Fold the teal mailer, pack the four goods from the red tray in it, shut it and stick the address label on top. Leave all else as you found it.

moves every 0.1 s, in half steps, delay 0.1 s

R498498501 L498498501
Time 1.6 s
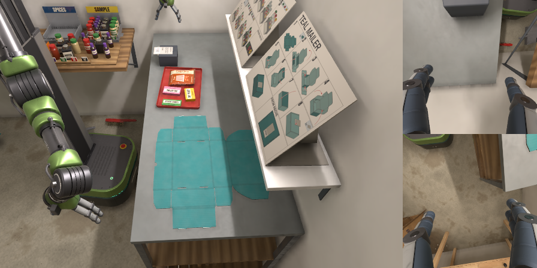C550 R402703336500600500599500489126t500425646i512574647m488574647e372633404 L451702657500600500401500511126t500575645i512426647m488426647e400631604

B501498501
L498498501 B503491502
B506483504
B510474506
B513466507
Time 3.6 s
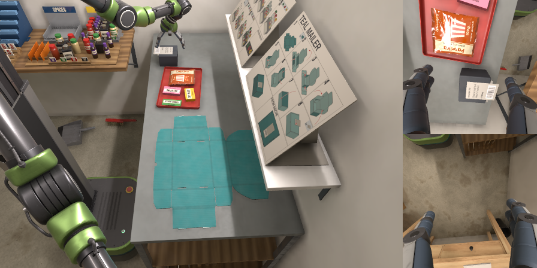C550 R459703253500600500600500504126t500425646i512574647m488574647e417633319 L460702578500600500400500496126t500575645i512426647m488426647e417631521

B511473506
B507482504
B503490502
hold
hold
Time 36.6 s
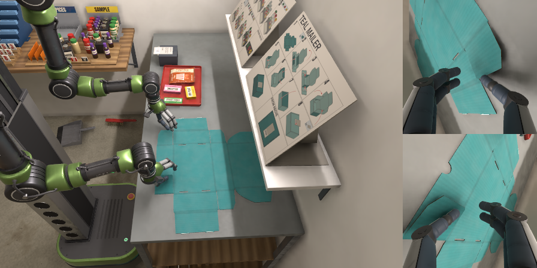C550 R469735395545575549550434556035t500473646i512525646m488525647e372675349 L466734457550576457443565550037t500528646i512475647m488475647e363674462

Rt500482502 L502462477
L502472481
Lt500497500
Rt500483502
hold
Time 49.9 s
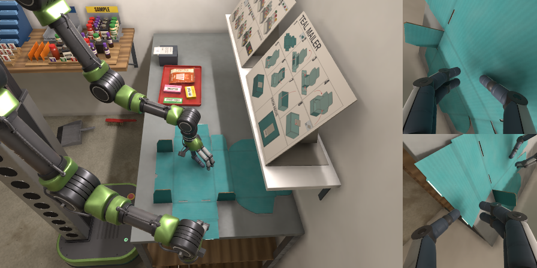C550 R502729330527576559532435569035t500473645i512525646m488525647e412670341 L508738406549575457444566551034t500526645i512475647m488475647e411668450

R499494503502500499500
Rt500502500
hold
Rt500503499
R499498503t500503499
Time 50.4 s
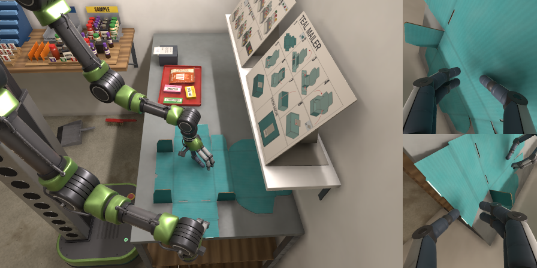C550 R502727330528575560532434568035t500472646i512525646m488525647e412670341 L508737406549575457444566551035t500526645i512475647m488475647e411668450

R498484510t500503499 Lt500514502
R498458519t500503499
R498434535
R498420548
R496418563
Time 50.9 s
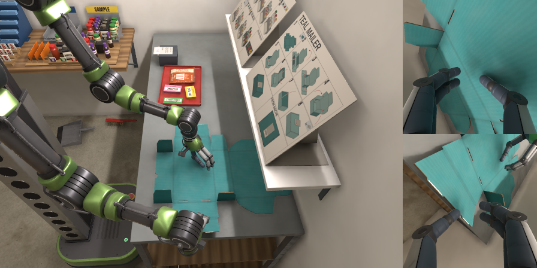C550 R502720334528575559532434569034t500474645i512525646m488525647e411670342 L508738406549576457444566551034t500526645i512475647m488475647e411668450

R495420574
R493428587
R493438596
R493452600
R493466600502500499500
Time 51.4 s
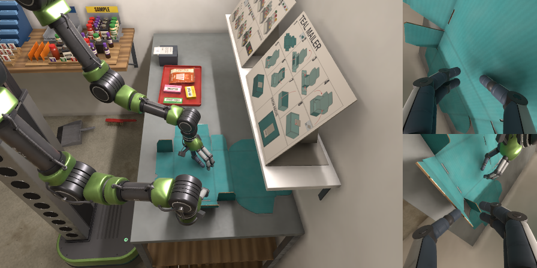C550 R501704351528576559532435569032t500476645i512525646m488525647e409671347 L508738406549575457444566551034t500526645i512475647m488475647e411668450

R494480598501500497500t500499500
R494492593t500499501
R495502586
R494510577501500502500t500499501
R492496547502500499500t500499500
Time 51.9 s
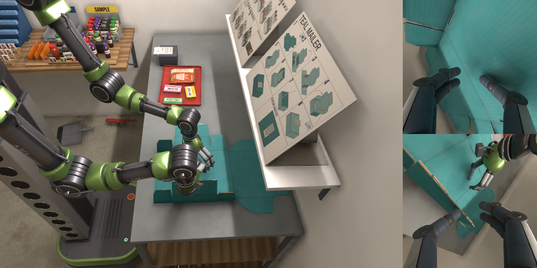C550 R500701371529576559531435569033t500475646i512525646m488525647e407672352 L508738406549575457444566551034t500526645i512475647m488475647e411668450

R490466503503504489500t500499500
R488452477506518486500 L494510510
R485464479513540491500 L492510520
R486488498523562502500 L492510533
R487508514531578513500 L491508547
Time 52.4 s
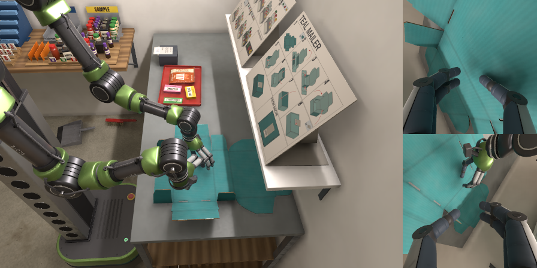C550 R498695372542571557537429560034t500474646i512525646m488525647e402673353 L508738407549575456444566550034t500526645i512475647m488475647e410668451

R489516523535586520500 L489508553
R489520526537588528500 L489510553
R490520528538588535500 L492508542
R490524530537586542500 L493510530
R493532535532586549500 L494502519
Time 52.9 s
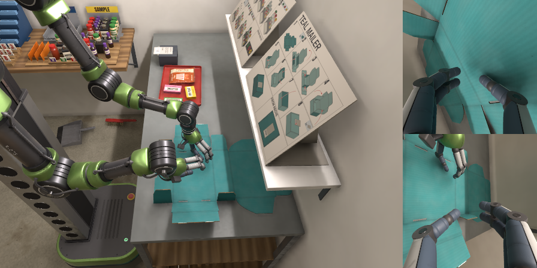C550 R496699376562567541573431504034t500474646i512525646m488525647e393675353 L507738416549575456444566550034t500526645i512475647m488475647e407669454

R496542545526584559500 L495488512
R499558559524586560500 L502472526
R502578578525590553500 L514458558
R501594589524594542500 L525452588t500505501
R500602597523596536500 L533456604t500492499
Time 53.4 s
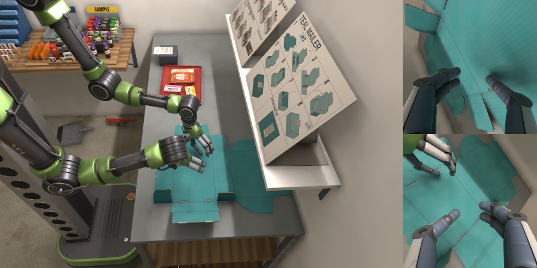C550 R496712388550585518574469441034t500474646i512525646m488525647e397674355 L508733422549576457444565551047t500539647i512475647m488475647e406670456

R501606594521594532500 L536468610t500488498
R501608589522588529500 L539480611t500488498
R502602571516570523500 L539490612
R501592542511542512500 L539492612
R499572516505520504500 L536498610
